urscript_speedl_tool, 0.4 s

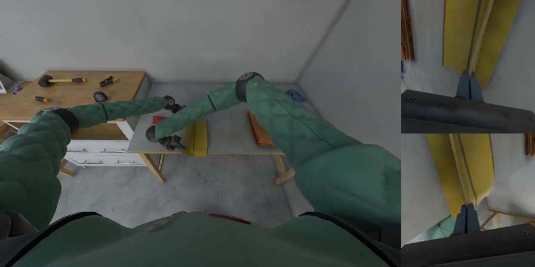R -99 715 417, 66 75 2, 75 -66 -8, 2. L -67 717 657, 66 75 -2, -75 66 8, 2. Base. Head 0 53. Camera 1552, 0 80 60, 100 0 0

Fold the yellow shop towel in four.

speedl(in_tool([0.001, -0.002, -0.001, 0.00, 0.00, 0.00]), a=5) # right
rq_move(255) # right
speedl(in_tool([0.002, 0.002, 0.000, 0.00, 0.00, 0.00]), a=5) # left
rq_move(255) # left
set_base([0.000, 0.000, 0.000])
set_head([0.00, 0.00])
